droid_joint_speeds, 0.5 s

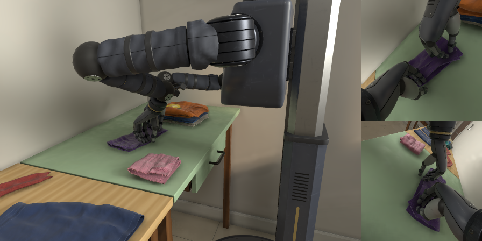R joints 35 40 -45 103 78 -73 -46, 456 -120 821, 0 1 -100, 5 100 1, 6, tips 15 36 124, 21 57 125, 5 57 126, -12 58 122, -28 60 110. L joints 85 18 -117 116 37 -73 107, 430 0 819, -7 1 -100, -99 15 7, 10, tips 15 -34 125, 21 -60 126, 4 -59 125, -13 -59 122, -28 -62 109. Torso joints 683. Base. Camera -70 824 1201, 39 -87 -31, -92 -39 -4

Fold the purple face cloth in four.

[0.07, 0.02, 0.03, 0.08, 0.04, -0.08, 0.09, 0.49, 0.000, -0.032, -0.002, -0.001, 0.038, 0.000, -0.001, 0.037, -0.001, 0.000, 0.034, 0.000, 0.001, 0.033, -0.002, 0.13, 0.03, 0.04, 0.11, 0.12, -0.04, -0.01, 0.89, 0.000, 0.000, 0.000, 0.000, 0.001, 0.000, 0.000, 0.000, 0.000, 0.000, 0.000, 0.000, 0.000, 0.000, 0.000, 0.001, 0.000, 0.000, 0.000]
